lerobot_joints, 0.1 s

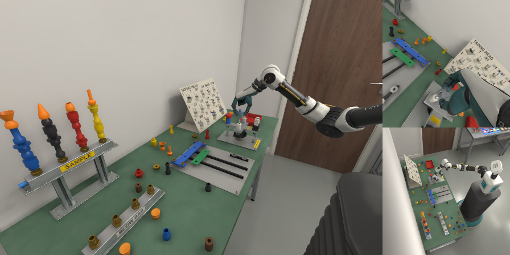R joints 29 45 101 48 -88 3, 522 -436 185, -1 1 -100, 100 9 -1, 24, tips 15 28 124, 24 67 125, 6 67 125, -10 43 56, -22 41 51. Torso joints 378. Base. Camera 295 390 510, 48 -75 -44, -84 -54 -1
{"j1.pos": 28.8, "j2.pos": 45.4, "j3.pos": 100.7, "j4.pos": 48.2, "j5.pos": -88.2, "j6.pos": 3.5, "grip.pos": 25, "thumb_x.pos": 14.5, "thumb_y.pos": 27.7, "thumb_z.pos": 123.8, "index_x.pos": 23.7, "index_y.pos": 66.9, "index_z.pos": 125.1, "middle_x.pos": 5.6, "middle_y.pos": 66.6, "middle_z.pos": 124.7, "ring_x.pos": -9.7, "ring_y.pos": 42.8, "ring_z.pos": 55.8, "little_x.pos": -21.7, "little_y.pos": 41.5, "little_z.pos": 50.7, "t1.pos": 377.7, "forward.pos": 0.0, "left.pos": 0.0, "turn_left.pos": 0.0}

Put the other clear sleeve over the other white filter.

{"j1.pos": 28.7, "j2.pos": 45.8, "j3.pos": 100.4, "j4.pos": 48.6, "j5.pos": -87.9, "j6.pos": 3.4, "grip.pos": 10, "thumb_x.pos": 15.3, "thumb_y.pos": 42.6, "thumb_z.pos": 119.8, "index_x.pos": 22.4, "index_y.pos": 58.9, "index_z.pos": 123.1, "middle_x.pos": 5.5, "middle_y.pos": 59.6, "middle_z.pos": 122.1, "ring_x.pos": -9.8, "ring_y.pos": 43.1, "ring_z.pos": 55.7, "little_x.pos": -21.0, "little_y.pos": 40.6, "little_z.pos": 51.4, "t1.pos": 377.7, "forward.pos": 0.0, "left.pos": 0.0, "turn_left.pos": 0.0}
